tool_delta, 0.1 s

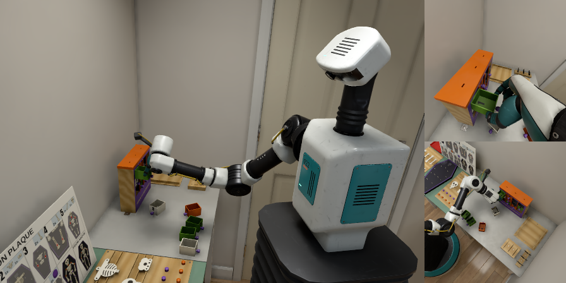R -236 628 1146, -44 89 9, 20 0 98, 25, tips 15 19 124, 14 73 125, 7 45 62, -10 42 56, -22 41 51. Base. Camera 831, 2 39 92, 100 -5 0

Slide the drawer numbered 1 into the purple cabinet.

R503504502504500494484t501516497i502484497m500500500r500500500l501500501 B500500500
